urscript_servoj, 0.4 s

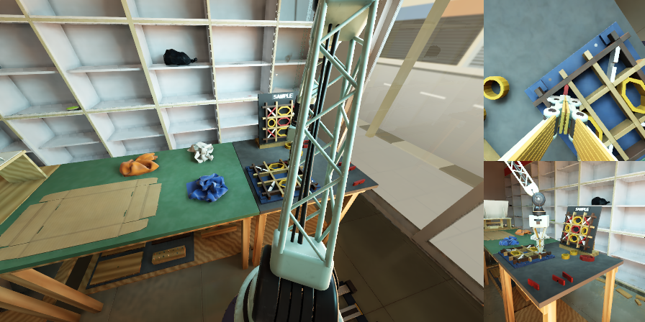R joints 65 33 112 0 35 104, 326 -630 57, 0 0 -100, -19 98 0, 0. Torso joints 28. Base. Camera 37 145 651, 52 -60 -61, -75 -66 0
servoj([1.1315, 0.5759, 1.9618, -0.0016, 0.6031, 1.8178])
rq_move(255)
set_torso([0.028])
set_base([0.000, 0.000, 0.0000])

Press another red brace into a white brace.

servoj([1.1795, 0.5489, 1.9543, -0.0025, 0.6371, 1.6956])
rq_move(229)
